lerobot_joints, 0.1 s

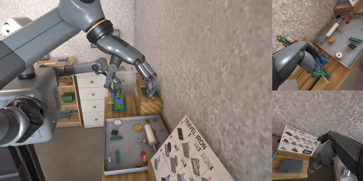R joints 39 122 10 120 111 -97 62, 413 -331 589, 0 0 -100, 91 -42 0, 96, tips 17 -13 122, 29 106 123, 6 107 125, -18 107 121. L joints -24 70 26 133 77 -71 5, 430 380 228, -9 3 -100, -92 38 10, 21, tips 16 -28 123, 25 -66 125, 6 -66 125, -14 -61 121. Torso joints 756. Base. Camera 340 -730 775, 20 88 -44, 97 -22 1
{"right_j1.pos": 39.2, "right_j2.pos": 121.6, "right_j3.pos": 9.8, "right_j4.pos": 120.1, "right_j5.pos": 110.5, "right_j6.pos": -96.5, "right_j7.pos": 61.8, "right_grip.pos": 100, "right_thumb_x.pos": 16.8, "right_thumb_y.pos": -12.7, "right_thumb_z.pos": 121.9, "right_index_x.pos": 29.1, "right_index_y.pos": 106.0, "right_index_z.pos": 123.5, "right_middle_x.pos": 5.6, "right_middle_y.pos": 107.0, "right_middle_z.pos": 124.6, "right_ring_x.pos": -18.0, "right_ring_y.pos": 106.8, "right_ring_z.pos": 121.1, "left_j1.pos": -24.2, "left_j2.pos": 70.5, "left_j3.pos": 26.1, "left_j4.pos": 133.0, "left_j5.pos": 77.0, "left_j6.pos": -71.3, "left_j7.pos": 4.8, "left_grip.pos": 22, "left_thumb_x.pos": 16.2, "left_thumb_y.pos": -28.2, "left_thumb_z.pos": 123.1, "left_index_x.pos": 25.2, "left_index_y.pos": -65.9, "left_index_z.pos": 124.8, "left_middle_x.pos": 5.6, "left_middle_y.pos": -66.5, "left_middle_z.pos": 124.7, "left_ring_x.pos": -13.8, "left_ring_y.pos": -61.1, "left_ring_z.pos": 121.0, "t1.pos": 756.4, "forward.pos": 0.0, "left.pos": 0.0, "turn_left.pos": 0.0}

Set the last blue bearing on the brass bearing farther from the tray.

{"right_j1.pos": 39.4, "right_j2.pos": 121.5, "right_j3.pos": 9.6, "right_j4.pos": 120.1, "right_j5.pos": 110.4, "right_j6.pos": -96.6, "right_j7.pos": 61.8, "right_grip.pos": 100, "right_thumb_x.pos": 16.8, "right_thumb_y.pos": -12.7, "right_thumb_z.pos": 121.9, "right_index_x.pos": 29.1, "right_index_y.pos": 105.9, "right_index_z.pos": 123.5, "right_middle_x.pos": 5.6, "right_middle_y.pos": 107.0, "right_middle_z.pos": 124.6, "right_ring_x.pos": -18.0, "right_ring_y.pos": 106.8, "right_ring_z.pos": 121.1, "left_j1.pos": -24.7, "left_j2.pos": 70.6, "left_j3.pos": 28.5, "left_j4.pos": 131.6, "left_j5.pos": 73.8, "left_j6.pos": -73.0, "left_j7.pos": 11.9, "left_grip.pos": 7, "left_thumb_x.pos": 17.0, "left_thumb_y.pos": -37.2, "left_thumb_z.pos": 120.9, "left_index_x.pos": 24.3, "left_index_y.pos": -59.8, "left_index_z.pos": 123.3, "left_middle_x.pos": 5.6, "left_middle_y.pos": -62.1, "left_middle_z.pos": 123.4, "left_ring_x.pos": -13.9, "left_ring_y.pos": -61.0, "left_ring_z.pos": 121.0, "t1.pos": 756.4, "forward.pos": 0.0, "left.pos": 0.0, "turn_left.pos": 0.0}
